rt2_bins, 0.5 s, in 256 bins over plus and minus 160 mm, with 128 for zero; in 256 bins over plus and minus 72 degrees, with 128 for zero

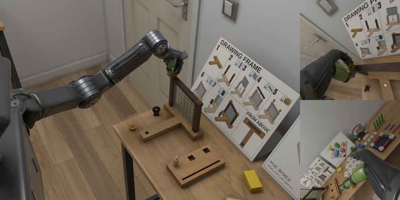R 469 -266 349, 46 81 -37, 78 -57 -26, 96, tips 15 -12 123, 21 106 124, 4 106 125, -13 107 122, -28 104 102. L 636 463 198, -1 0 -100, -81 -59 1, 22, tips 16 -30 124, 23 -68 125, 6 -66 125, -9 -40 62, -21 -40 56. Base. Camera 199 -535 1052, 24 70 -68, 94 -33 -1

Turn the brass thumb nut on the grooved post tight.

0 128 128 128 128 128 128 0 128 128 128 128 128 128 128 128 128 128 128 128 128 128 128 128 127 128 128 128 49 233 128 137 131 129 123 129 128 123 130 128 128 127 128 128 126 128 128 128
